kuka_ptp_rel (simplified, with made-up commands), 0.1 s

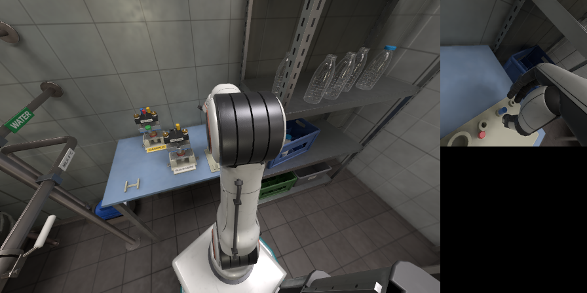R joints 32 4 116 -55 51 65, 468 -361 898, 0 1 -100, 12 -99 -1, 39, tips 21 36 177, 34 97 178, 9 97 178, -14 58 94, -31 55 84. Torso joints 391. Base. Camera 3 102 1461, 54 -46 -70, -65 -76 0

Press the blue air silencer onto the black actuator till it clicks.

PTP_REL {A1 0.13, A2 0.45, A3 0.36, A4 -0.41, A5 -0.76, A6 0.96}
GRIP(38.8)
